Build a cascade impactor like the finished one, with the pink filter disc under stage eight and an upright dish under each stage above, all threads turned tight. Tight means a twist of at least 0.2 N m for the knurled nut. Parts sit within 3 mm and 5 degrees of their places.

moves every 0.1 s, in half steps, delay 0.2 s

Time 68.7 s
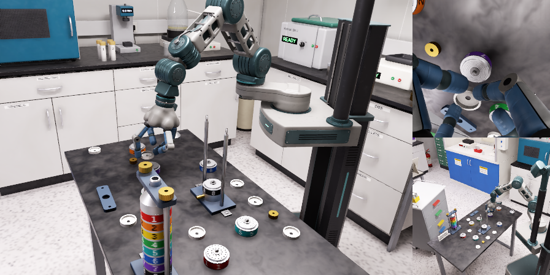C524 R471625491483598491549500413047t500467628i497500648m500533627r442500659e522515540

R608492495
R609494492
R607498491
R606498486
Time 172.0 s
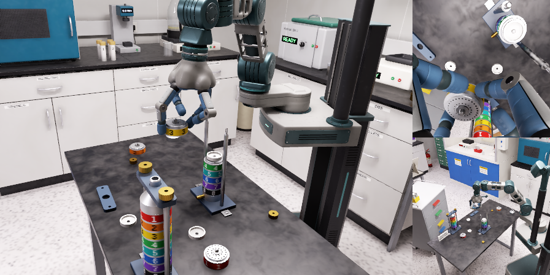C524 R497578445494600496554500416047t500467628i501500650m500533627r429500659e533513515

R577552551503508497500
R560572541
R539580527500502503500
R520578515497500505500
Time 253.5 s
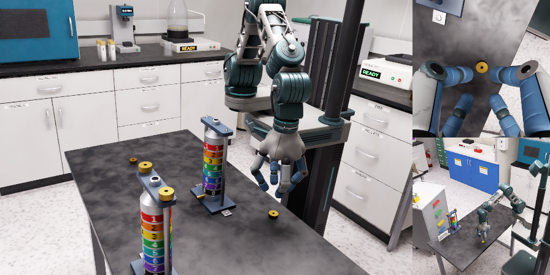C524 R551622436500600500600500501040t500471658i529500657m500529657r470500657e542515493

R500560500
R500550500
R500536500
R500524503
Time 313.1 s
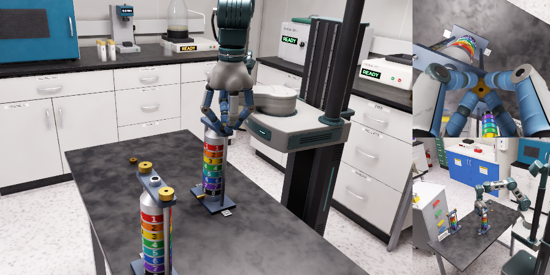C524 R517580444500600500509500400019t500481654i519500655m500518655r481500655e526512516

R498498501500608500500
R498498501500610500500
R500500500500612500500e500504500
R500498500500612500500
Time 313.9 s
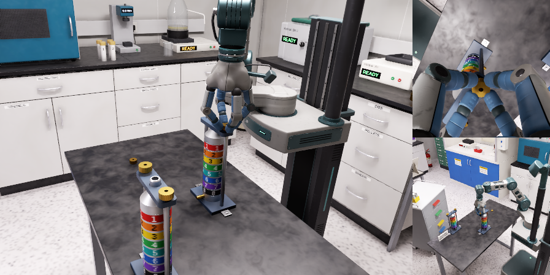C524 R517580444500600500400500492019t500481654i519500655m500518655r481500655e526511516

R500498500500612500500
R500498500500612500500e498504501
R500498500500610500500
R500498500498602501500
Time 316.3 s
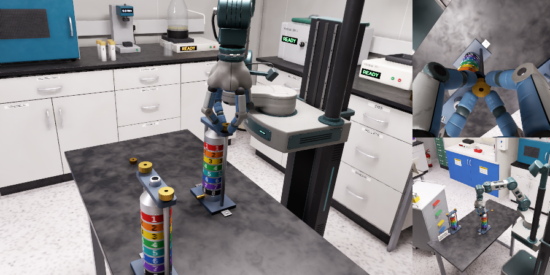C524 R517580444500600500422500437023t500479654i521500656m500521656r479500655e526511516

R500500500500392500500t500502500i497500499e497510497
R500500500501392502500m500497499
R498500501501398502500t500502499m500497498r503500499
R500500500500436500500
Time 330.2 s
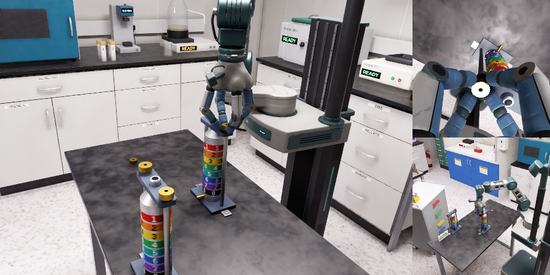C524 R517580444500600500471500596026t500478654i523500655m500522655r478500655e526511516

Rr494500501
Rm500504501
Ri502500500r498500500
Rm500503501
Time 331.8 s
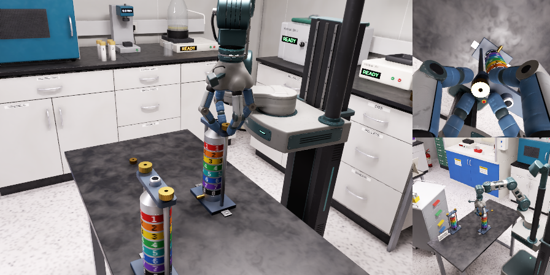C524 R517580444500600500463500593036t500472657i527500656m500527656r473500656e526511516

R500498500500396500500
R500498500500390500500
R500500500500390500500
R500500500500390500500e500506503
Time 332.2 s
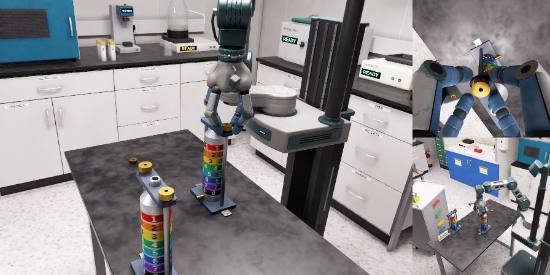C524 R517580444500600500415500553039t500471657i529500658m500529657r471500657e526511516

R500500500500390500500
R501500502500390500500
R500500500500390500500
R500500500500390500500
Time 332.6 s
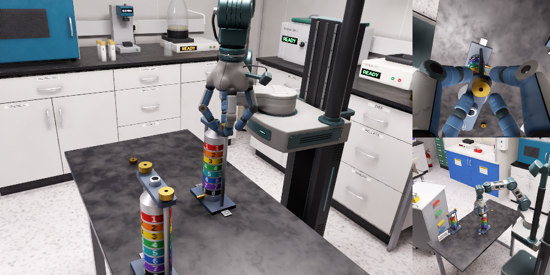C524 R517580444500600500403500474040t500471657i529500658m500529657r471500657e526511516

R498500501500390500500e498506501
R500500500500390500500
R500500500500390500500
R500500500500390500500
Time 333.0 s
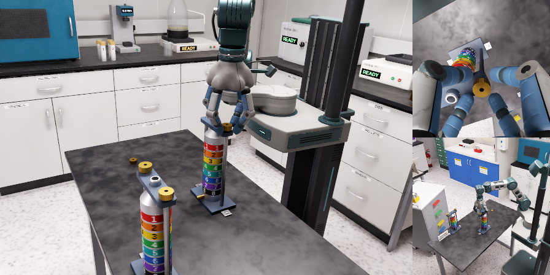C524 R517580444500600500453500412040t500471657i529500658m500529657r471500657e526512516

R500500500500388500500
R500500500500388500500
R500500500501390502500
R500500500501390502500
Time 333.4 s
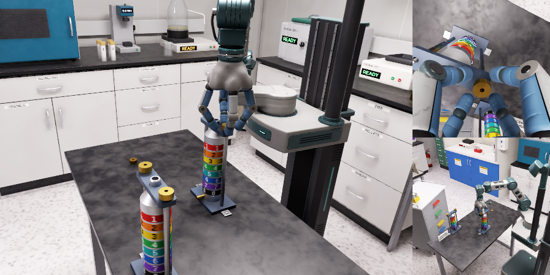C524 R517580444500600499533499406040t500471657i529500658m500529657r471500657e525512516

R503500500500390500500e500506500
R500500500500390500500
R498500501500390500500
R500500500500390500500
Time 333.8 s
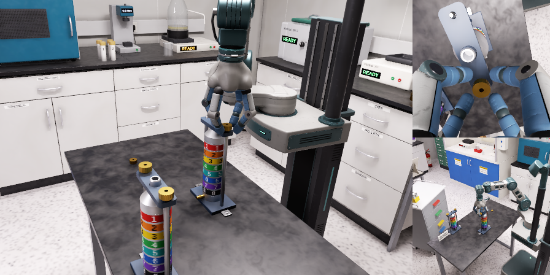C524 R517580444500600500591500459040t500471657i529500658m500529657r471500657e526512516

R500500500498390501500
R500498500498390501500
R501498502500390500500
R500500500500390500500e499504498
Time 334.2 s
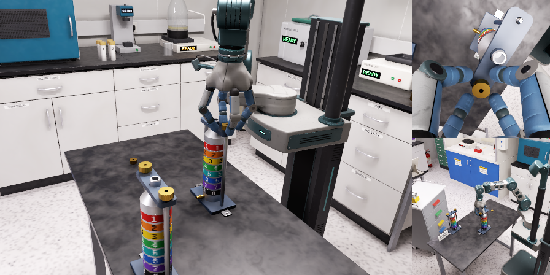C524 R517580444500600500592500539040t500471657i529500658m500529657r471500657e526512516

R500500500500410500500
R500500500500444500500
R500500500500470500500
R500500500500478500500
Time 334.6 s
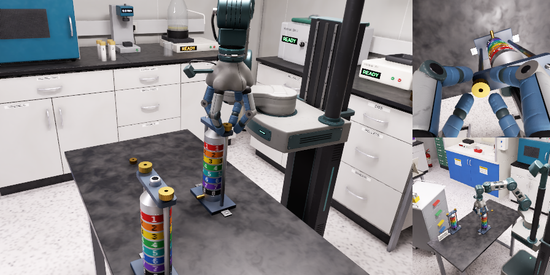C524 R517580444500600500545500590040t500471657i529500658m500529657r471500657e526513516

R500500500500480500500
R499498498500480500500e497520500
R499498498500478500500
R500502503500478500500
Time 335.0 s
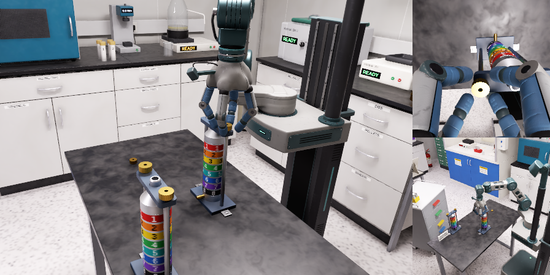C524 R517580444500600500528500596040t500471657i529500658m500529657r471500657e526514516

R501502502498480501500
R500502503498480501500
R500500503498482501500
R500502500500490500500
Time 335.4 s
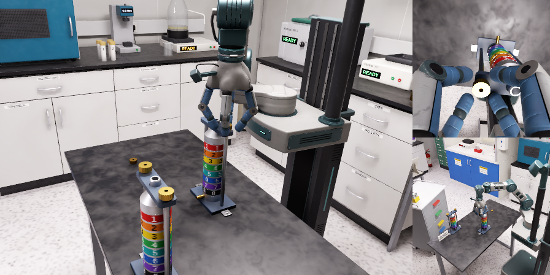C524 R517580444500600500513500599040t500471657i529500658m500529657r471500657e525522516

hold
hold
R498500501500500500500
hold
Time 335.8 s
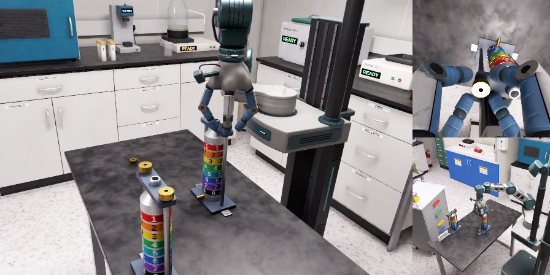C524 R517580444500600500506500600040t500471657i529500658m500529657r471500657e524523515

R500500500
Rt500508500i494500499m500495500r507500500
R500500500500502500500t500510500r510500500
R500500500500506500500t500505500i495500500r506500500
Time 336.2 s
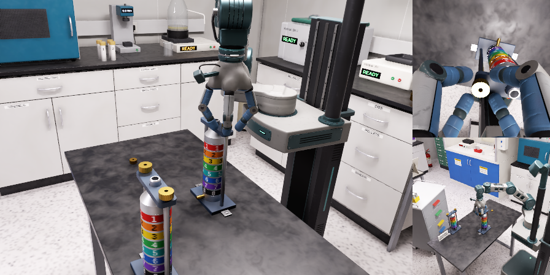C524 R517580444500600500506500600037t500472657i528500658m500528657r472500657e524523515

R500500500500508500500t500504500i496500500m500495500r504500500
R500500500500510500500t500500499i496500500m500495500r499500500
R500500500500516500500t500502499i499500499m500499499r501500499e492500496
R500500500500534500500t500508496i489500495m500490495r512500495
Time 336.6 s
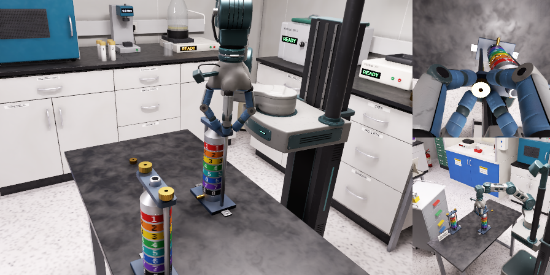C524 R517580444500600500511500599025t500478658i522500657m500522657r478500657e524523515

R498500501500568500500t500512495i484500492m500485492r518500492e497498500
R501498502500598500500t500513493i481500490m500481489r521500489
R500498500500610500500t500515492i479500488m500478488r524500487
R500498503500612500500t500517491i476500485m500475485r526500484
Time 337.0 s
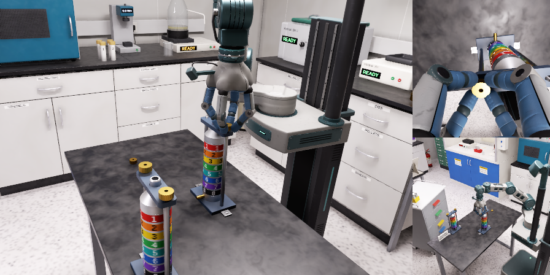C524 R517580444500600500555500584020t500481656i519500656m500520656r480500656e524524515

R501498502500612500500t500519490i472500483m500472483r530500481
R500498500500612500500t500521487i469500479m500469479r533500477
R500498500500612500500t500522487r534500477
R500498500500612500500
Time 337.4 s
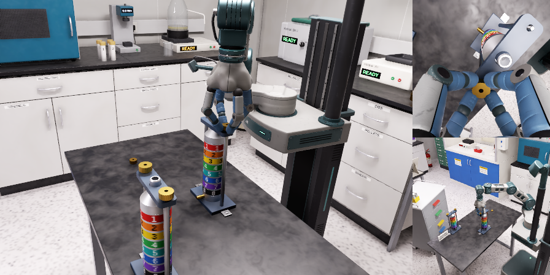C524 R517580444500600500599500515019t500481656i519500655m500519656r481500656e527524515

R500498500500612500500t500521488
R500498500500612500500
R500496500500610500500
R500496500500610500500
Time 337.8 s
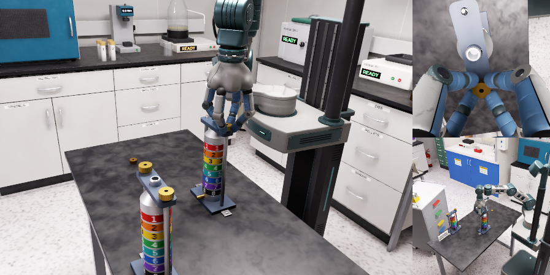C524 R517580444500600500577499437019t500482656i519500655m500519656r481500656e529525513

R500498500501612502500e498492501
R500498500501612502500e466456531
R498496501500612500500
R498496501497622497500e479480518
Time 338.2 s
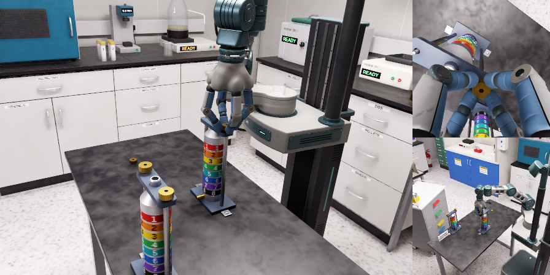C524 R517580444499600500511501401019t500481656i519500655m500519655r481500656e528522514

R498496501499624498500
R498496501499616498500e494500500
R498496501499612498500
R498496501499612498500
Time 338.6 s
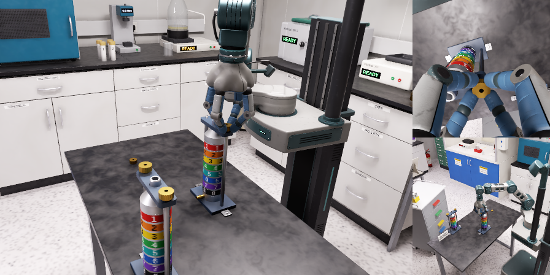C524 R517580444500600500430500429019t500482656i519500655m500519655r481500656e526519516

R498496501500612500500e496498501
R498496501500612500500
R498496501500612500500
R498496501498612501500
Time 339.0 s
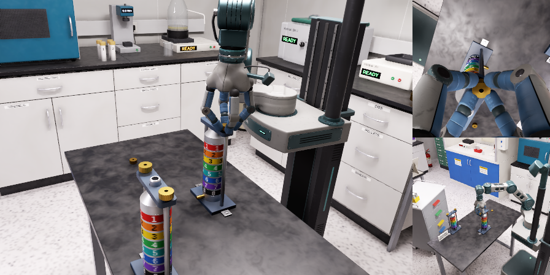C524 R517580444500600500400500504019t500482656i519500655m500519655r481500656e526519516

R498496501500612500500
R498496501499612498500
R498496501497612500500
R500496503498598501500
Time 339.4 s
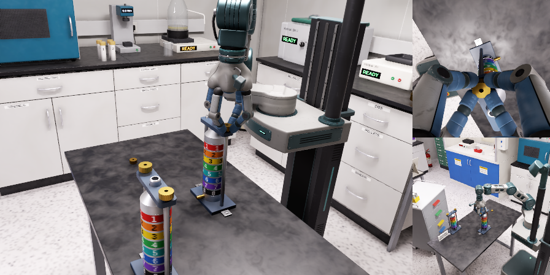C524 R517580444501600500436500577019t500481656i519500655m500519655r481500656e528525514

R500496503501556502500
hold
hold
Rt500519490i471500481m500472482r531500479
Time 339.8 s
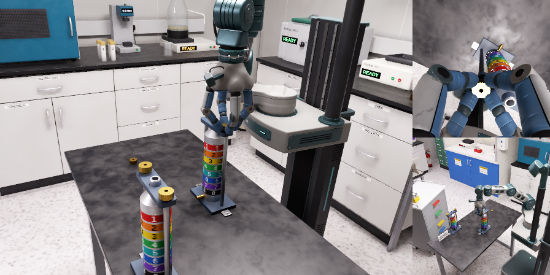C524 R517580444500600500477500597019t500481656i519500655m500519655r481500656e529524513

R500496503500496500500t500509496i486500493m500487493r515500492
R500496503500494500500t500499500i501500500m500501500r499500500
R500496503500490500500t500498500i503500500m500503500r497500500
R500498503500476500500t500496500i504500500m500504500r496500500
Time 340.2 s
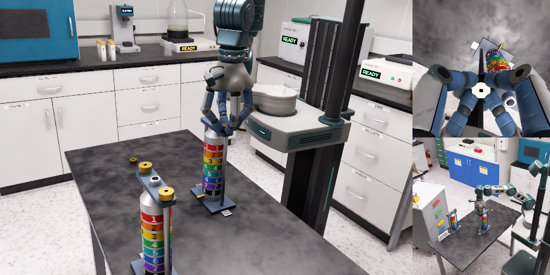C524 R517580444500600500475500597021t500480656i519500656m500520656r480500656e529524513

R500498500500460500500t500492500i508500500m500508500r492500500
R500500500500430500500t500491500i508500501m500507501r491500500
R500500500500404500500t500493501m500506502r494500501
R501500502500392500500t500497501i503500501
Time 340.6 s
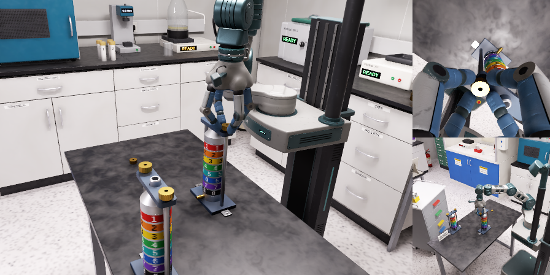C524 R517580444500600500447500585036t500472657i527500656m500527656r473500657e528524514

R500500500500390500500i502500501m500502501
R499498498500390500500e494506500
R499498498500390500500m500501500
R500500500500390500500
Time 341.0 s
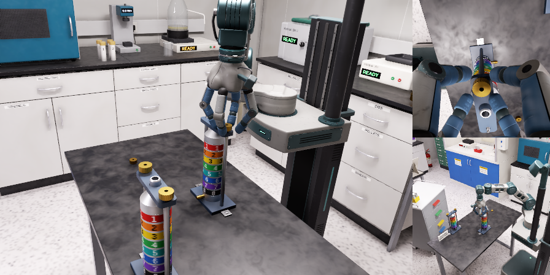C524 R517580444500600500402500519042t500469657i530500657m500530657r470500657e526523515

R498502501500392500500
R498502501500392500500e497482503
R501500502502390499500e505478503
R503498500500390500500
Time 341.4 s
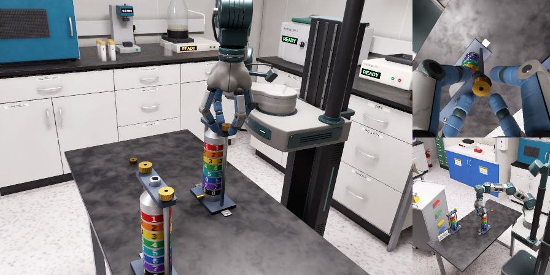C524 R516580444500600500419500442042t500469657i530500657m500530657r470500657e525524515

R502498499500390500500
R498500501500390500500
R500500500500390500500
R500502500500392500500
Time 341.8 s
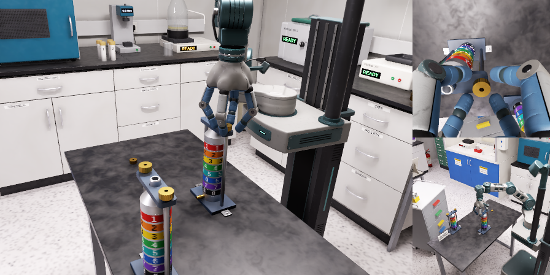C524 R517580444500600500488500401042t500469657i530500657m500530657r470500657e523524515

R500502500500392500500
R498500501500390500500
R500500500502390499500
R500500500502392499500
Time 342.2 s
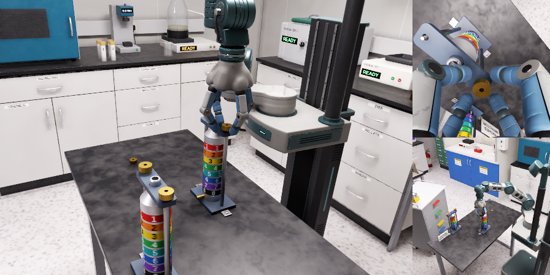C524 R517580444500600499564500423042t500469657i530500657m500530657r470500657e520524513

R500502500500392500500
R500500500500390500500
R498500501500390500500
R500500500501392502500e496498485
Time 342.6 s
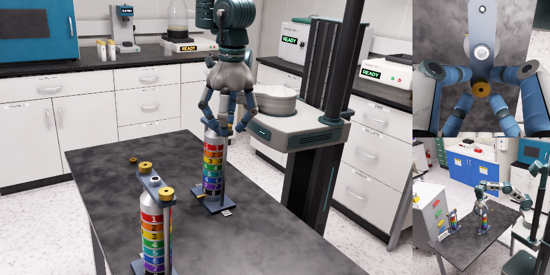C524 R517580444500600499600500495042t500469657i530500657m500530657r470500657e517524509

R500500500501392502500e499498493
R501500502502390499500e500498500
R500500500502390499500
R500500500500390500500e501502502
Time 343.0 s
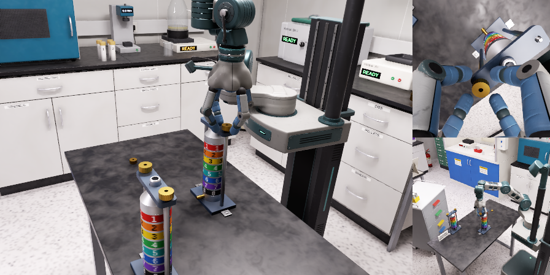C524 R517580444500600500572500569042t500469657i530500657m500530657r470500657e517524507

R500500500498398501500
R500498503500436500500e502500506
R499500498500476500500
hold
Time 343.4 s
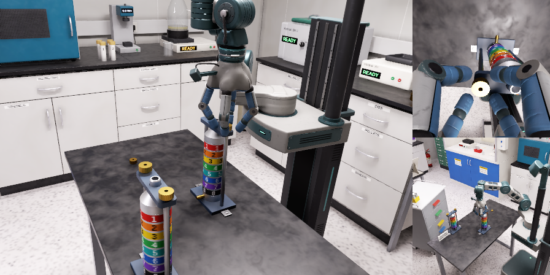C524 R517580444500600500513500599042t500469657i530500657m500530657r470500657e517524506

hold
R498498501500504500500t500506500i495500500m500494500r506500500
R500500500500506500500t500504499i497500499m500496499r504500499
R500500500500506500500t500510496i484500494m500484494r516500494
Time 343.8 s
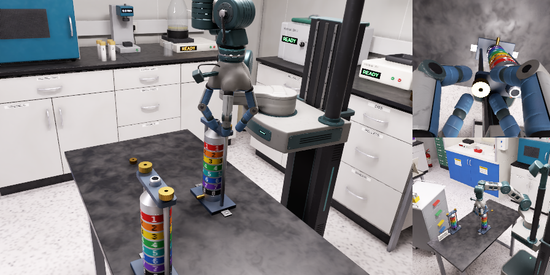C524 R517580444500600500511500599040t500470658i529500657m500529657r471500658e517524507

R500500500500508500500t500505500i496500500m500495500r505500500
R500500500500516500500t500502501
R500500500500530500500t500497502i506500503m500506502r495500502
R500500500500562500500t500505497i490500496m500490495r511500495
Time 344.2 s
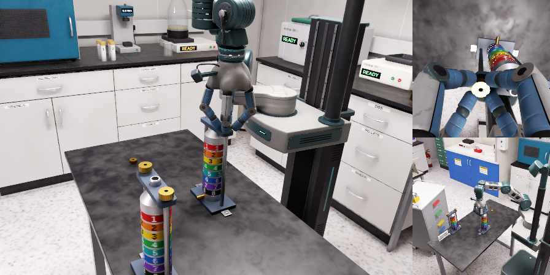C524 R517580444500600500519500598025t500478657i522500656m500522656r478500657e517524507

R500498500500594500500t500515493i477500488m500477488r524500488
R501498502498610501500t500521489i468500481m500468481r532500481
R500498500498612501500t500520489i469500480m500469480r532500479
R498498501500612500500t500520489i468500479m500468479r533500478
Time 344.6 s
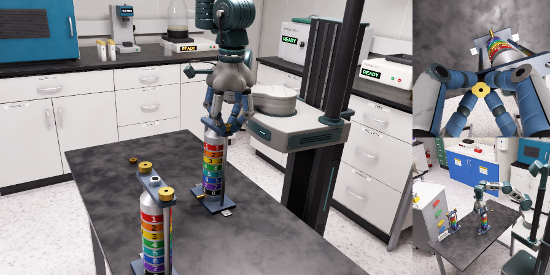C524 R517580444500600500572500569020t500481655i519500655m500519655r481500656e519524510

R498498501500612500500
R498498501500612500500
R498496501498612501500
R500496500501612502500
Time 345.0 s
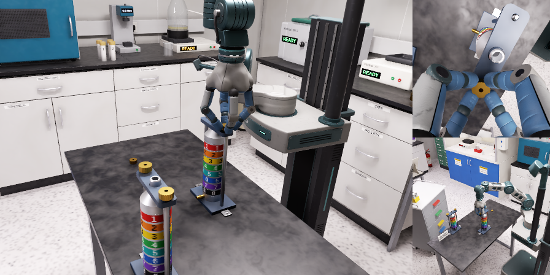C524 R517580444501600500600499493019t500481655i518500655m500519655r481500656e521523514

R498498501500612500500
R498498501500610500500
R498496501500612500500e511506501
R498496501501612502500e505510496
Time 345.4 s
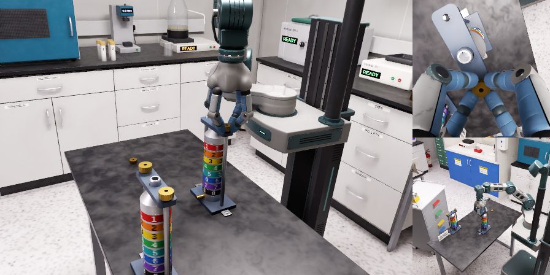C524 R517580444500600500562499421019t500481655i519500655m500519655r481500656e524522516

R498496501500608500500
R498498501500592500500
R498496501500576500500
R498496501500568500500
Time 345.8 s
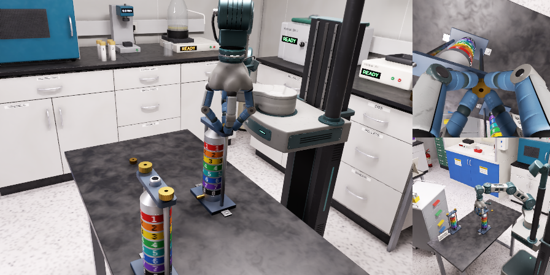C524 R517580444500600500489500401019t500481655i519500655m500519655r481500656e526523515

R498496501500566500500
R498496501500566500500
R498496501500566500500
R500496503500566500500e486472509
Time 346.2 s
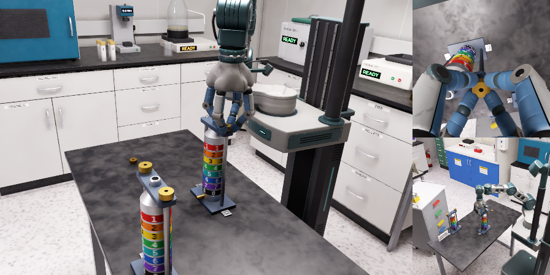C524 R517580444500600500442500419019t500481655i519500655m500519655r481500656e528524514

R500496503500566500500
R500496503499568498500
R500496503500568500500
R498496501500566500500
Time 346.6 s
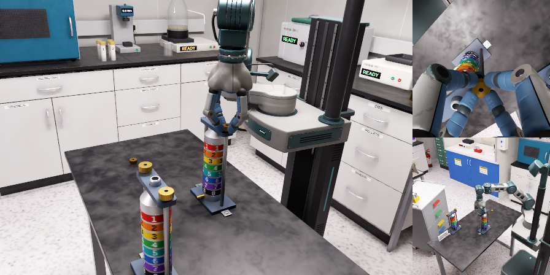C524 R517580444500600500410500457019t500481655i519500655m500519655r481500656e526521516

R498496501500566500500
R500496503499566498500
R500496503499566498500
R500496503500566500500
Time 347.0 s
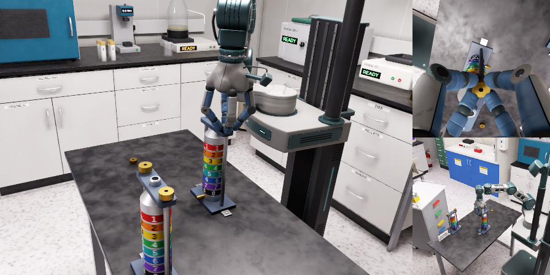C524 R517580444500600500400500505019t500481655i519500655m500518655r481500656e527525515

R500496500501566502500e485460510
R498496501501566502500e479460515
R500496503499568498500
R500496503500568500500
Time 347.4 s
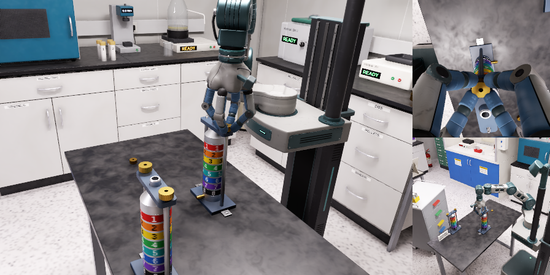C524 R517580444500600500415500552019t500481655i519500655m500518655r481500656e526521515

R500496503500566500500
R500496500500566500500e507528496
R500496500500564500500
R500496500498556501500
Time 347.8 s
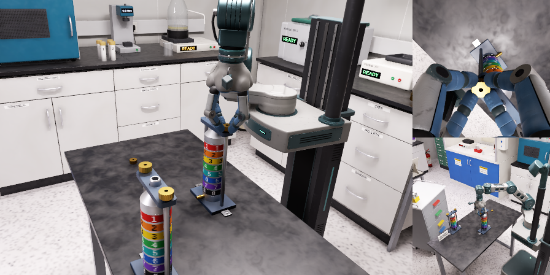C524 R517580444500600501450499587019t500481655i519500655m500518655r481500656e527523515

R500496500500544500500e510494494
R500496503500526500500
Rt500519489r534500477
R500496500498500501500
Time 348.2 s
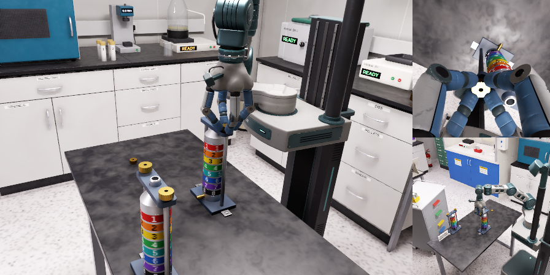C524 R517580444500600501481500598019t500481655i519500655m500518655r481500656e528525514

hold
Rt500517491i472500482m500471481r531500480
Rt500513493i478500487m500477487r524500486
R498496501500498500500t500504498i492500496m500492496r508500496
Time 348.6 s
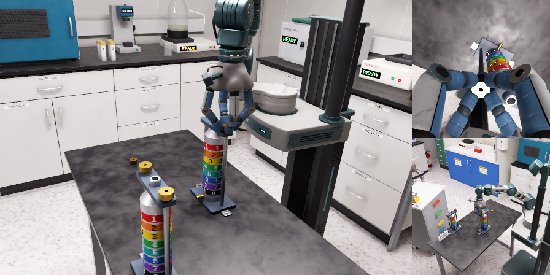C524 R517580444500600500482500598019t500481655i519500655m500519655r481500656e529524514

R498496501500496500500t500499500i501500500m500501500r499500500
R500498500500494500500t500497500i503500500m500503500r497500500
R500498500500490500500t500496500i505500500m500505500r496500500
R501498502500480500500t500492501i509500501m500508501r492500500
R501500502500462500500m500508501
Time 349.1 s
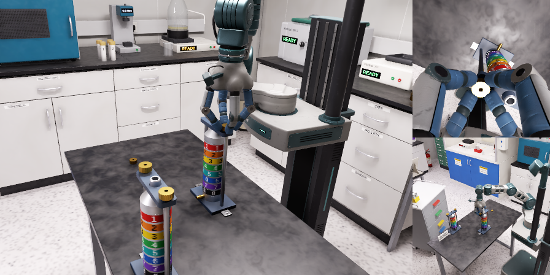C524 R517580444500600500478500598025t500478655i521500656m500521656r478500657e528524514

R500500503500432500500r494500501
R498500501500404500500t500498501m500503501
R500500500500392500500e494506500
R502500499500390500500t500499501i501500501
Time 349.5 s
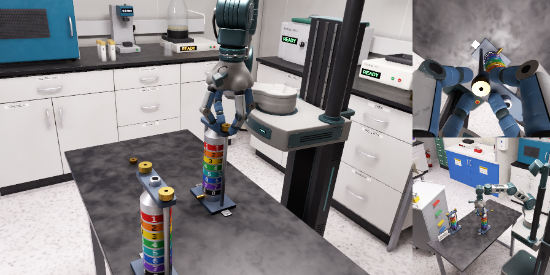C524 R517580445500600500443500582040t500471657i529500657m500529657r471500657e527523516

R500498500500390500500
R497500500500390500500
R497502500500392500500
R500502500500392500500e500490503
